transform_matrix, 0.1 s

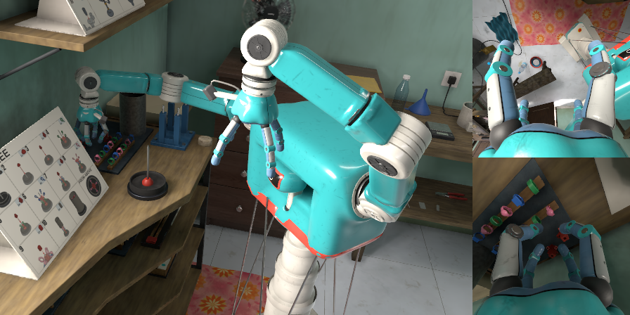R 510 -569 920, -1 1 -100, 85 -53 -1, 39, tips 0 -26 124, 26 0 123, 0 26 123, -26 0 123. L 413 204 1260, 0 0 -100, 0 -100 0, 126, tips 0 73 123, 73 0 123, 0 -73 123, -73 0 123. Base. Camera 864 817 1679, -49 -72 -49, -85 51 10
right matrix: 0.528 0.849 -0.009 0.510 0.849 -0.528 0.011 -0.569 0.004 -0.013 -1.000 0.920; gripper: 0.039; thumb: 0.000 -0.026 0.124; index: 0.026 0.000 0.123; middle: 0.000 0.026 0.123; ring: -0.026 0.000 0.123
left matrix: 1.000 -0.002 -0.002 0.413 -0.002 -1.000 -0.003 0.204 -0.002 0.003 -1.000 1.260; gripper: 0.126; thumb: 0.000 0.073 0.123; index: 0.073 0.000 0.123; middle: 0.000 -0.073 0.123; ring: -0.073 0.000 0.123
base: 0.000 0.000 0.000

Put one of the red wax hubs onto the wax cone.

right matrix: 0.627 0.779 0.000 0.538 0.779 -0.627 0.003 -0.589 0.003 -0.002 -1.000 0.909; thumb: 0.000 -0.027 0.124; middle: 0.000 0.026 0.124; ring: -0.026 0.000 0.124
left matrix: 1.000 -0.002 -0.003 0.413 -0.002 -1.000 -0.003 0.204 -0.003 0.003 -1.000 1.260
